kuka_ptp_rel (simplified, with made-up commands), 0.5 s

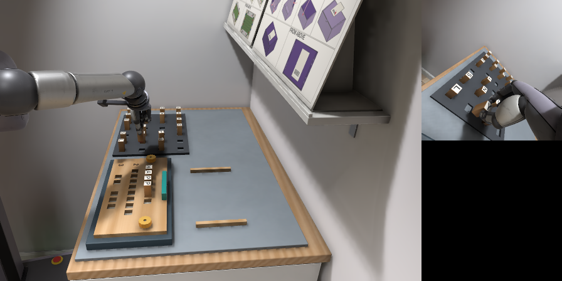R joints 129 59 48 111 -52 -46 -39, 457 -117 97, 0 0 -100, 33 94 0, 5, tips 12 26 104, 13 50 105, 6 37 58, -9 33 52. Torso joints 750. Base. Camera 389 -1061 552, 26 84 -47, 96 -28 3

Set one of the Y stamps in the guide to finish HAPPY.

PTP_REL {A1 12.09, A2 12.96, A3 -6.64, A4 4.12, A5 -14.52, A6 -4.76, A7 19.96}
GRIP(0.0)
SET_middle({middle_x 0.1, middle_y 0.2, middle_z -3.6})
SET_ring({ring_x 0.0, ring_y 1.0, ring_z -3.2})
